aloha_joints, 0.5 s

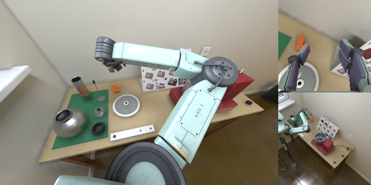R joints 39 109 -70 125 -108 84 43, 713 209 1038, 70 16 -69, 57 -71 41, 66. Torso joints 616. Base. Head 8 47. Camera 235 11 1346, 68 9 -73, 14 -99 0
[0.683, 1.895, -1.220, 2.174, -1.890, 1.473, 0.746, 0.55, 0.616, 0.000, 0.000, 0.000, 0.139, 0.821]

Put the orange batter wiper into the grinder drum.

[0.730, 1.842, -1.256, 2.180, -1.874, 1.324, 0.344, 0.55, 0.616, 0.000, 0.000, 0.000, 0.140, 0.820]
